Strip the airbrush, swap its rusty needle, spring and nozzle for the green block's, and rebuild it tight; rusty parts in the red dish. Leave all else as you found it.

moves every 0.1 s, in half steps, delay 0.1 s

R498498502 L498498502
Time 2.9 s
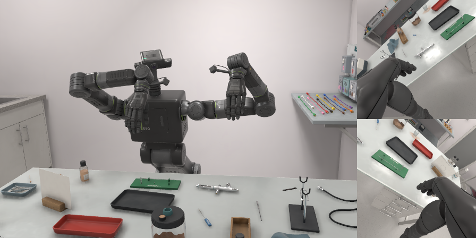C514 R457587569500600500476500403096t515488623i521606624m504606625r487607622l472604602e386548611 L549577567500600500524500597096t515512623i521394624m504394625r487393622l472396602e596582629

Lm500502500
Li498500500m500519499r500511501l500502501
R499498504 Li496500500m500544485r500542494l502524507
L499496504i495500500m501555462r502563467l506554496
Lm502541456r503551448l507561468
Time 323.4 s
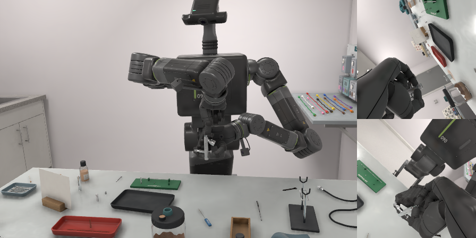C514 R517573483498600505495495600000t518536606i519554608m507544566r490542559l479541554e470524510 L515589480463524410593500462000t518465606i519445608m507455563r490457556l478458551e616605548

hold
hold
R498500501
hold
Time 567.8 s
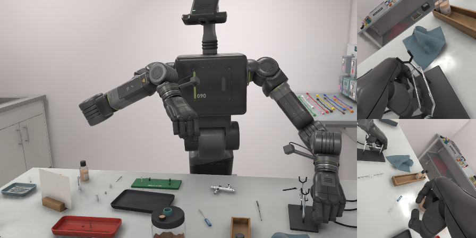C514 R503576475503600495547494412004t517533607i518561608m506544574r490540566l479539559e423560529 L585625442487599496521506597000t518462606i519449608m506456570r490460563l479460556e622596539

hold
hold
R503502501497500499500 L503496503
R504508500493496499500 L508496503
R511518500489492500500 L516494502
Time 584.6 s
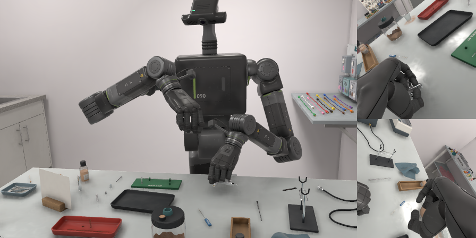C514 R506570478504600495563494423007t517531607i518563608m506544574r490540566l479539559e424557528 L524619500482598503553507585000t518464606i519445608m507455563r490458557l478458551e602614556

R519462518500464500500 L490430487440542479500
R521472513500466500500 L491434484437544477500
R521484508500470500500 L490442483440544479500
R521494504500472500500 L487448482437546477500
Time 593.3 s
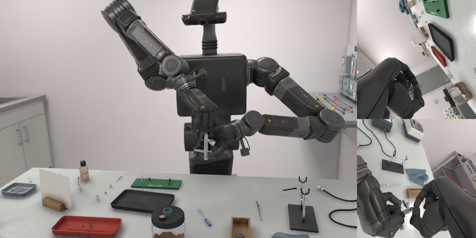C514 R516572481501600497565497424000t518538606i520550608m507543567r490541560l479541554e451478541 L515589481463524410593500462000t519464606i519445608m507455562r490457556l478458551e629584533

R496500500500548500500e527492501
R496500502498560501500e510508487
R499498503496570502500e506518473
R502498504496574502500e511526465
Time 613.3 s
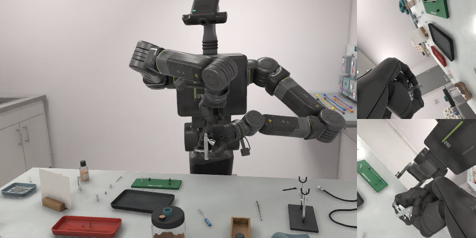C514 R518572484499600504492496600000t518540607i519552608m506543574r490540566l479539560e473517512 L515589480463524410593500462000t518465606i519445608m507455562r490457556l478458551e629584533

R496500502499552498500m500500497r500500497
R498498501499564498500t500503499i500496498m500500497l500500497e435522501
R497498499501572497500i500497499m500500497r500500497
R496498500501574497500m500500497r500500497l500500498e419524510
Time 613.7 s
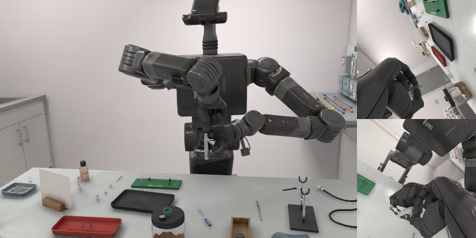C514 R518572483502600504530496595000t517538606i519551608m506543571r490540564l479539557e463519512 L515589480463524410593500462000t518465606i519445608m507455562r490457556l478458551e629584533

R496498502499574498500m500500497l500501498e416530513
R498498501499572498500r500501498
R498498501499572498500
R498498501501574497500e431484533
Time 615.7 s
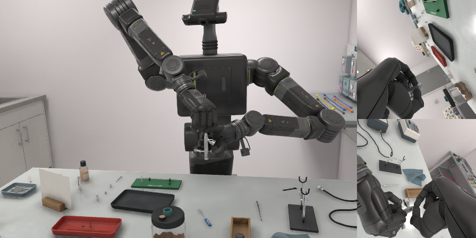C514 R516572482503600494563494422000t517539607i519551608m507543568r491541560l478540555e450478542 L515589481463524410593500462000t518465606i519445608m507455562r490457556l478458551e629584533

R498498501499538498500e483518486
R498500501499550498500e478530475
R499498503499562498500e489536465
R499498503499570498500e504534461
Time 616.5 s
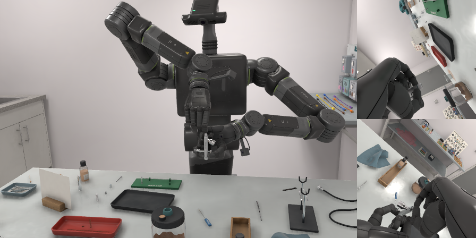C514 R515572482499600492484492402000t517539607i519551608m507543568r491541560l478540555e453486532 L515589480463524410593500462000t518465606i519445608m507455562r490457556l478458551e629584533

R501500506502552499500t502503498r499501499e526536464
R497500503502532499500
Re506512489
R499498503500502500500
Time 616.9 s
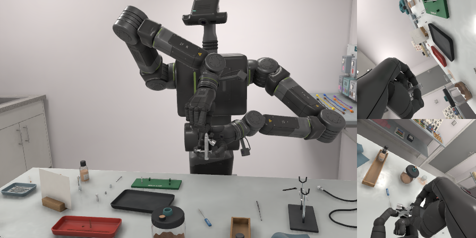C514 R515572483497600493455493411000t518539607i519551608m507543568r490541560l478541555e460490527 L515589480463524410593500462000t518465606i519445608m507455562r490457556l478458551e629584533

hold
hold
R501498502500498500500t500502499i500498499e494506496
R498498501500494500500t500501500i500499500e486514493
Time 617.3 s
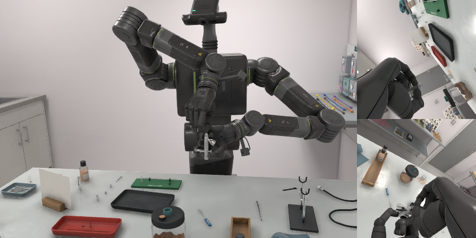C514 R515572483497600493455493411000t518539606i519551608m507543568r490541560l478541555e460490527 L515589481463524410593500462000t518465606i519445608m507455562r490457556l478458551e629584533

R498498501500482500500t500499500i500501500e470522491 L499498503499500498500
R498500501500466500500t500498500i500502500
R498500501500442500500t500497500i499503500
R498498501501422502500t500497500i499503500
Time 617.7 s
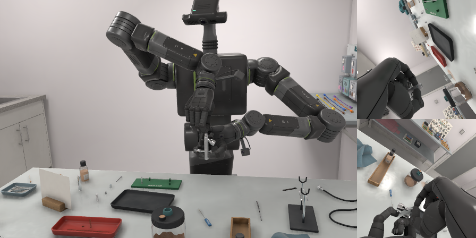C514 R516572482498600493471493405000t518537607i519552608m507543568r490541560l478541555e454494525 L515589480463524410593499462000t517465606i519445608m507455562r490457556l478458551e629584533

R498498501501406502500t500493500i499509500m500500502r500500502l500500501e407528526
R500498500500400500500t500495500r500498503l501499503
R500498500500408500500t500498500m500500502r500499505l501498503 L498498501
R502496499500418500500m500500502r500499503l501499503e445526520
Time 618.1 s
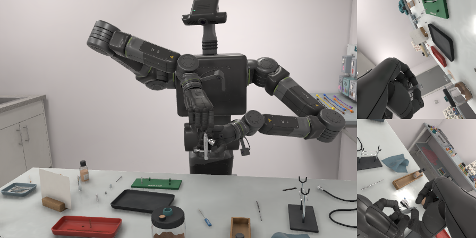C514 R516572482501600494536494407006t518531607i518561608m507543569r490540562l479540557e436499530 L515589481463524410593499462000t517465606i519445608m507455562r490457556l478458551e629584533

R503498501500424500500m500500504r500500502l500500502
R504496498499430498500r500500502
R504496500499432498500l500500501e470570487
R503498501498432501500m500500501e472598477
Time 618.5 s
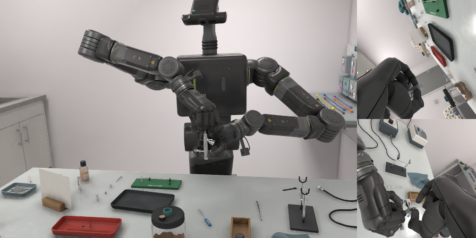C514 R516572482504600495578494438005t518532607i518562608m507543573r490540565l478539559e427506532 L515589480464524410593499462000t517465606i519445608m507455562r490457556l478458551e629584533

R501500502499424503500e484616470
R501500502501416502500e508610464
R503498503501406502500
R504498505498400501500
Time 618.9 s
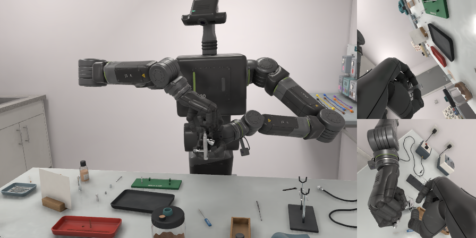C514 R516572482505600498599495488005t518532607i518562608m507543574r490540566l478539560e425527526 L514589480464524410593499462000t517465606i519445608m507455562r490457556l478458551e629584533

R507496506498394501500
R504498505501392502500e592516450
R504498505501390502500e605498451
R502498505499392503500e608486463
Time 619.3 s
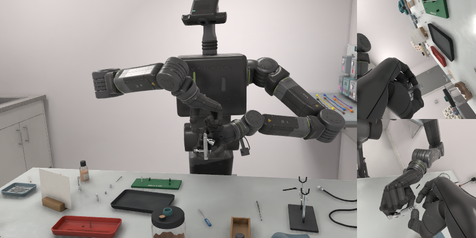C514 R517572482505600502581494559005t518532607i518562608m507543574r490540566l478539560e439535517 L515589480464524410593499462000t517465606i519445608m507455562r490457556l478458551e629584533

R501500506499392503500
R501498506497392503500e607468481
R501498506498402505500e596436494 Lt503480488
R498496505498420505500e579416506
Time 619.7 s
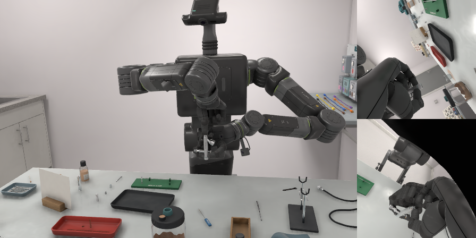C514 R518572483503600505517495598005t518532607i518562608m507543574r490540566l478539560e461532510 L515589480464524410593499462000t517465606i519445608m507455562r490457556l478458551e629584533

R495494504499450503500e554432509
R495498502498478501500
R496498500498494501500
hold
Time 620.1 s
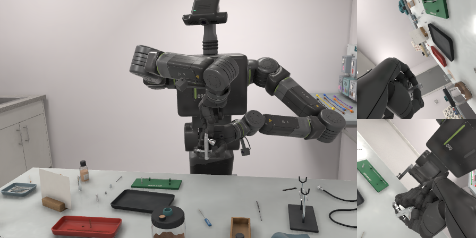C514 R518572484499600505486495599005t518532607i518562608m507543574r490540566l478539560e472520511 L515589481464524410593499462000t518465606i519445608m507455562r490457556l478458551e629584533

hold
R499500503t500503500i500496500
Rt500505500i501494500
hold
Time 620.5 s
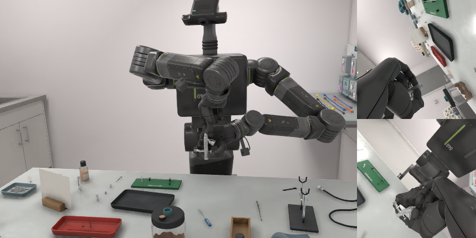C514 R517572484499600505486495599003t518534607i518560609m507543574r490540566l478539560e472520511 L515589480464524410593499462000t518465606i519445608m507455562r490457556l478458551e629584533

Ri501494500
R499498503502502499500i501494499e504496500
R499498503502504499500t500501500
R498498501500508500500t500502500i500497499
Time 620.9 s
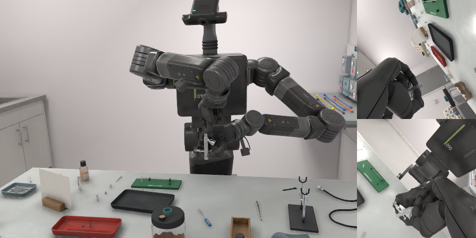C514 R517572484499600505487495599000t518537607i519553608m507543574r490540566l478539560e473519511 L515589480464524410593499462000t518465606i519445608m507455562r490457556l478458551e629584533

R499498503500510500500t500504500
R499498503500520500500t500500499
R498498501500534500500t500501498i500497498m500500498r500500498l501500498
R496498500500552500500m500500497r500500497e460496504
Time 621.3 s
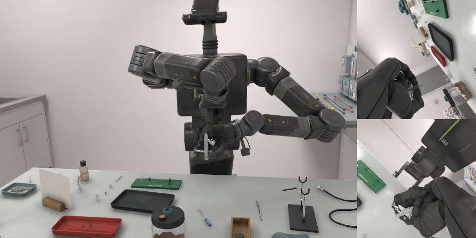C514 R518572484500600505499495600000t517538607i519552608m507543574r490540566l478539560e471519511 L515589480464524410593499462000t518465606i519445608m507455562r490457556l478458551e629584533

R498498501499564498500t501503499m500500497l501500497e442500506
R498498501499572498500i501497499m500500497r500500497
R498498501499572498500m500500497l500500498e422516511
R496498500500574500500t500503499r500501498l500501498e416530513
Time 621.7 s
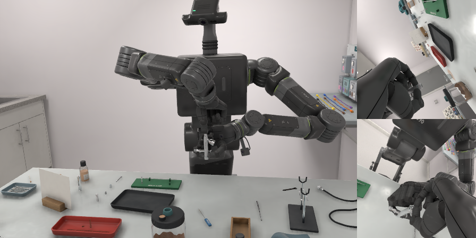C514 R518572483502600505543495590000t518538606i519551608m507543570r490540562l479539557e460519512 L515589480464524410593499462000t518465606i519445608m507455562r490457556l478458551e629584533

R496498500500574500500m500501498
R497498499499574498500
R498498501499572498500
R499498503499572498500i500497498r500501499l500500499
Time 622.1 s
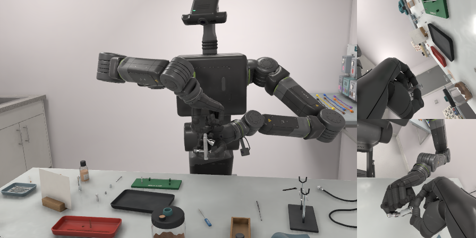C514 R517572482504600503583495556000t517538607i520551608m507544567r490541561l479540555e444523516 L515589480464524410593499462000t518465606i519445608m507455562r490457556l478458551e629584533

R498498501499572498500
R496498502499572498500e448466541
R496498502500574500500
R498498501500574500500
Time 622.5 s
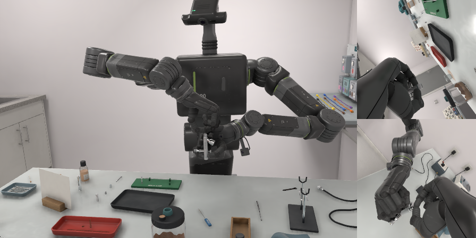C514 R517572482506600500600495508000t517538607i519551608m507544567r490542560l478540554e431519524 L515589480464524410593499462000t518465606i519445608m507455562r490457556l478458551e629584533

R501498502499572498500e491428539
R499498503499572498500
R499498503500570500500
R501498502500558500500
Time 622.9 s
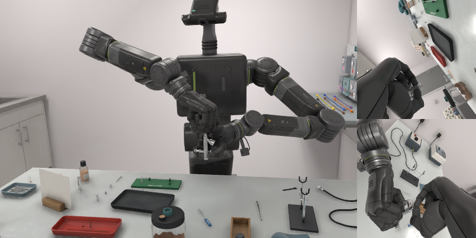C514 R516572482505600497590494457000t517538607i519551608m507544567r490542560l478540554e429504532 L515589480464524410593499462000t518465606i519445608m507455562r490457556l478458551e629584533

R502498504500546500500
R501498502500538500500
R499498503500536500500e586424532
R497498503500536500500e565450524
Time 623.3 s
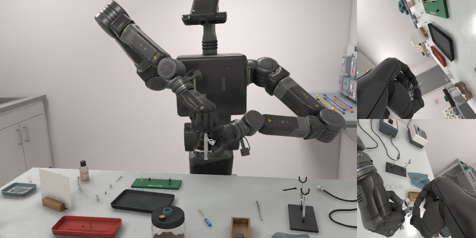C514 R516572482504600495572494431000t517538607i519551608m507544567r490542560l478540554e443484539 L515589480464524410593499462000t518465606i519445608m507455562r490457556l478458551e629584533

R497498503500536500500e539474513
R499498503500536500500e511496500
R498498501499536498500e491510491
R498498501499546498500e482524479
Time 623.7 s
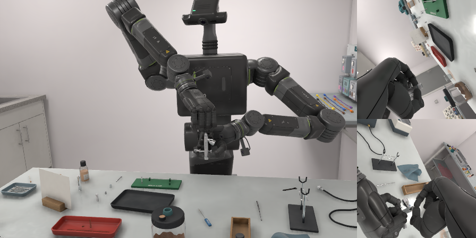C514 R516572482502600495552494415000t517538607i519551608m507544567r490542560l478540554e452477542 L515589481464524410593499462000t518465606i519445608m507455562r490457556l478458551e629584533

R499498503499560498500e489532470
R500498504498570501500e503534462
R500498504498574501500e522528462
R500498504500574500500
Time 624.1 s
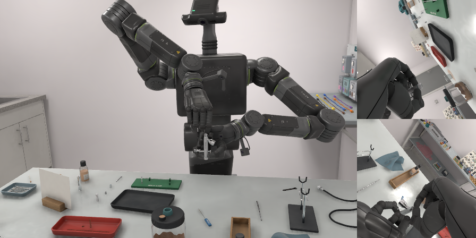C514 R515572482500600493512493401000t517538607i519551608m507544567r490542560l478540554e450483537 L515589480464524410593499462000t518465606i519445608m507455562r490457556l478458551e629584533

R502498504500572500500e555510471
R502498505500564500500e541524464
R501500506500552500500e522538462
R497500503500534500500
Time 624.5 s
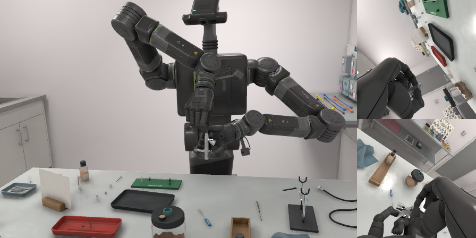C514 R516572483497600493464493407000t517538607i519551608m507544567r490542560l478540554e458486530 L515589481464524410593499462000t518465606i519445608m507455562r490457556l478458551e629584533

hold
hold
hold
R499498503502498499500t501502499i500498499e490512493
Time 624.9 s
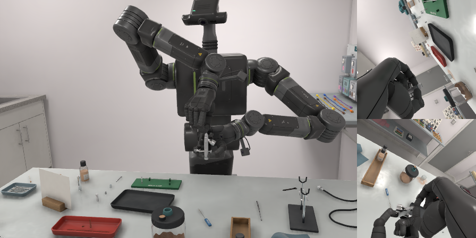C514 R515572483497600494455493411000t517538607i519551608m507544567r490542560l478540554e460489527 L515589480463524410593499462000t518465606i519445608m507455562r490457556l478458551e629584533

R500498500502494499500t500501500i500499500e480520489
R498498501500482500500t500499500i500501500e466526489
R498498501498466501500t500498500i500502500
R498500501500444500500t500497500i500503500
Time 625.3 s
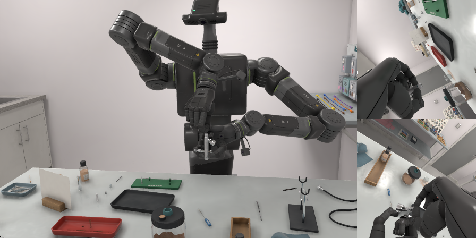C514 R515572482497600494463493407000t517538607i519551608m507544567r490542560l478540554e456493525 L515589480463524410593499462000t518465606i519445608m507455562r490457556l478458551e629584533

R498498501500424500500t500497500i500503500
R498498501500406500500t500494500i499509500m500500502r500500502l500500502e405528527
R500498500500398500500m500499505l500499504
R500498500500406500500t501498500i499506500r500500503
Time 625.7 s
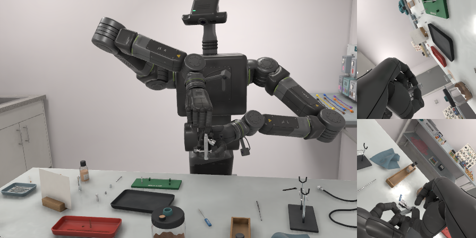C514 R516572482500600494519494402003t517533607i519558608m507544568r490541561l478540555e441497528 L515589481463524410593499462000t518465606i519445608m507455562r490457556l478458551e629584533

R502498499499418498500m499500504l501499503e445528520
R502498499499424498500r500500502
R504496498500430500500m500500502r500500502
R504496500500432500500l500500501e469572485
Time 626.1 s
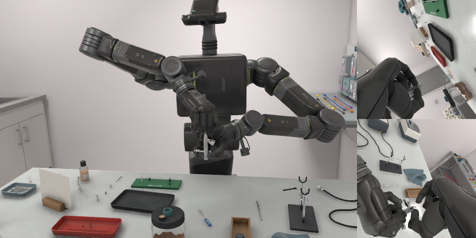C514 R516572482504600495570494429006t518532607i518562608m506544573r490541564l479539559e429504533 L515589480464524410593499462000t518465606i519445608m507455562r490457556l478458551e629584533

R503498501500432500500m500500501r500499501e472602475
R501500502500424500500r500499501e485622467
R501500502498416501500e512610462
R502498504498406501500
